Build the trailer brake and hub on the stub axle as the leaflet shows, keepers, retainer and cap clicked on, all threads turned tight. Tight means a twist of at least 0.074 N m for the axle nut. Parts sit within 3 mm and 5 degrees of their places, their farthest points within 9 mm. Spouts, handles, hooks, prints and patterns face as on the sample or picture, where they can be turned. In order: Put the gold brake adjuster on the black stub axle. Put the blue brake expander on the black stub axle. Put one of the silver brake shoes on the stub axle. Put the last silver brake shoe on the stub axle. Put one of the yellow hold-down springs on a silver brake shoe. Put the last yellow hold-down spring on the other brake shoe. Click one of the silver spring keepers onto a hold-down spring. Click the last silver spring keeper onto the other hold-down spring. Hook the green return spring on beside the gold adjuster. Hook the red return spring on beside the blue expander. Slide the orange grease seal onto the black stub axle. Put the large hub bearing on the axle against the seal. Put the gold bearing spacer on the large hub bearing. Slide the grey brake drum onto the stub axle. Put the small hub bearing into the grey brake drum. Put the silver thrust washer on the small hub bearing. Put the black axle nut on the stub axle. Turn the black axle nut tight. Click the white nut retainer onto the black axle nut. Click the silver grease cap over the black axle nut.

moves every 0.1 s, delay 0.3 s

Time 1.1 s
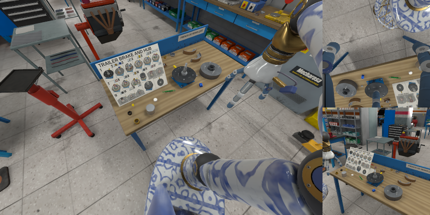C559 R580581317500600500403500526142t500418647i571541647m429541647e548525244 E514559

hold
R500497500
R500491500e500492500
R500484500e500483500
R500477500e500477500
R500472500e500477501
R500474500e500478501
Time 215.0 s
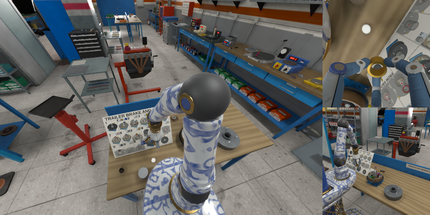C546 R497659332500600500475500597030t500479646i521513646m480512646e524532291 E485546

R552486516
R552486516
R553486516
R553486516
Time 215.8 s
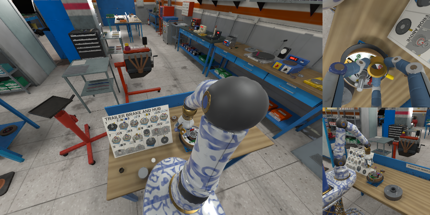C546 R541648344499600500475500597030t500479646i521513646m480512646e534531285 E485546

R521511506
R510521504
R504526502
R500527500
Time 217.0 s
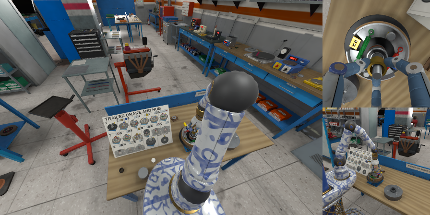C546 R561658349501600499475501597030t500479646i521513646m480512646e542536299 E485546

R501504500
R500505500
R500505500
R500505500
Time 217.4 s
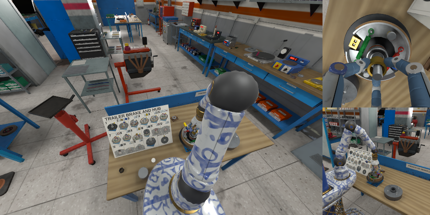C546 R561659349501600500475501597030t500479646i521513646m480512646e542536300 E485546

R500505500
R500505500
R500504500
R500504500
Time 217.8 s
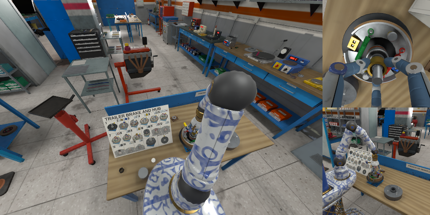C546 R561662349501600500475501597030t500479646i521513646m480512646e543537302 E485546

R500505500
R500505500
R500504500t500512495m515491493
R500503500
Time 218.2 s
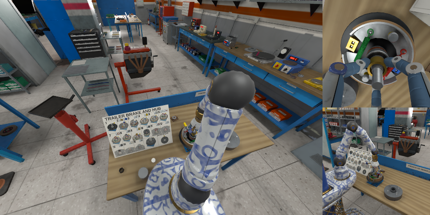C546 R561664350501600500475501597030t500479646i521513646m480512646e543538303 E485546

hold
hold
hold
R500500500
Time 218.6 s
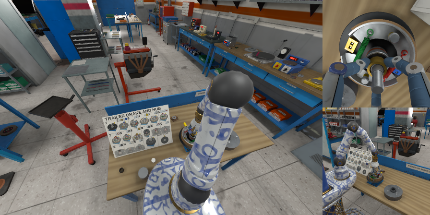C546 R561665350501600500475500597030t500479646i521513646m480512646e544538304 E485546

R500499500t500509496i489492495m511493495
Rt500503499i496497499m504498499
Rt500499500i501500500m500501500
Rt500499500i501501500m499501500
Rt500499500i501501500m499501500
Rt500498500i502501500m498501500
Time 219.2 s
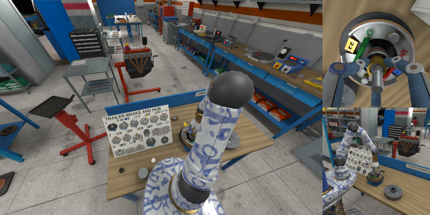C546 R561665350501600500475501597031t500478646i521513646m479512646e544538304 E485546

Rt500496500i503502500m497502500
hold
Rt500496500i502500500
hold
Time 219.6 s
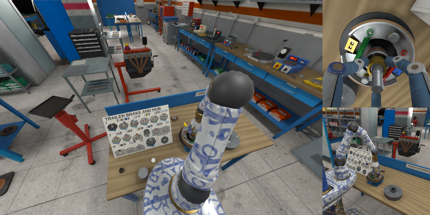C546 R561665350501600500475501597036t500475647i523514646m477513646e544538304 E485546

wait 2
R500499500
R500496500
R500485500
R500472500
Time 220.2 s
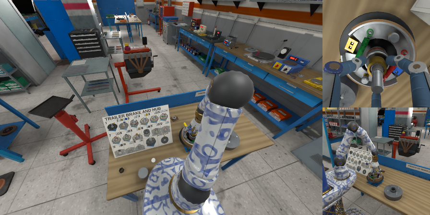C546 R561665350501600500475501597042t500471647i526515646m475515646e544538304 E485546

R500459500
R504453501t500497500i502501500m497501500
R522464505500498501500t500492500i507504500m492504500
R541482508500496501500t500487500i512507500m488507500
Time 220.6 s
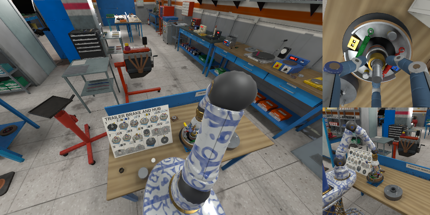C546 R561659350501600500475500597042t500471647i526515646m475515646e542536299 E485546

R553500509499495500500t500484500i514508500m486508500
R554509507499495499500
R553516504500495499500
R553520502501495500500
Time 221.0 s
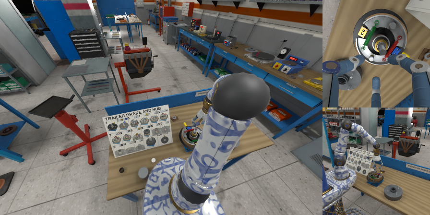C546 R570645351500600500472500596056t500464647i531518647m469518646e542534293 E485546

R552523501501495500500
R551524500500494499500
R550525500500494499500
R550525500500495499500
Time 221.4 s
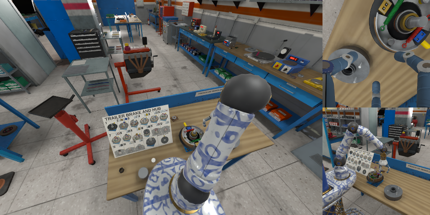C546 R592650353499600500465500594078t500452647i541523646m459523646e553539302 E485546

R549525500501495499500
R546524500501495499500
R535523500
R523521500500498499500
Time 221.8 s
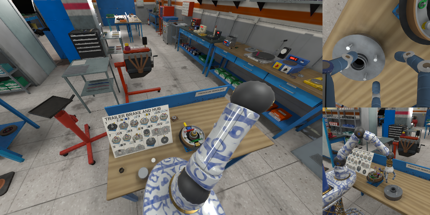C546 R613660353499600499458500591079t500452647i541524646m459524646e567549308 E485546

R511513500
hold
hold
hold
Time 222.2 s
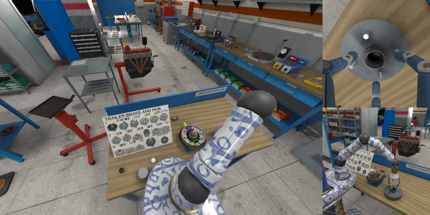C546 R628670353499600500453500588079t500452647i541524646m459524646e578559312 E485546

R500509502
R500519502
R500523502
R499520501
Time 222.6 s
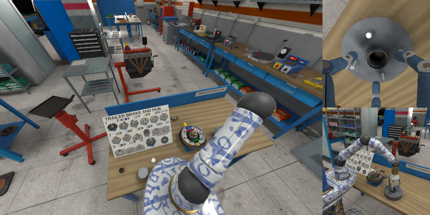C546 R629671353500600500453500588079t500452647i541524646m459524646e579560312 E485546

R499512500
hold
hold
Rt500503500i498499500m502499500
